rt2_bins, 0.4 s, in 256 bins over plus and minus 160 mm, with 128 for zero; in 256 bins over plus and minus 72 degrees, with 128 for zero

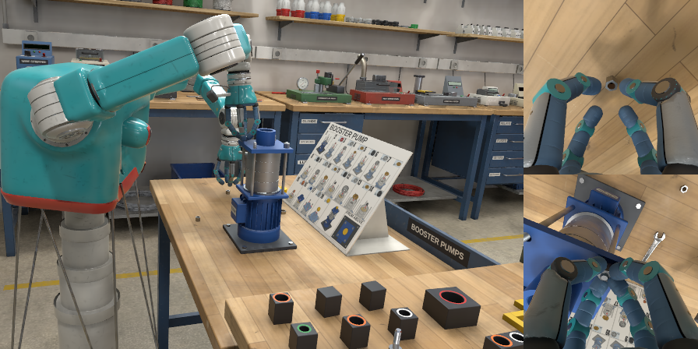R 406 0 267, 13 -7 -99, 12 99 -6, 6, tips 0 -15 124, 7 0 120, 0 5 120, -11 0 123. L 371 325 45, 0 0 -100, 23 -97 0, 28, tips 0 20 123, 21 0 123, 0 -21 123, -21 0 123. Base. Camera 387 -1174 498, 6 96 -27, 100 -4 7

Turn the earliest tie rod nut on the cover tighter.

0 128 128 128 141 127 46 255 128 129 127 128 128 129 128 128 128 128 127 128 128 128 128 128 128 128 200 128 128 128 128 128 128 128 128 128 128 128 128 128 128 128
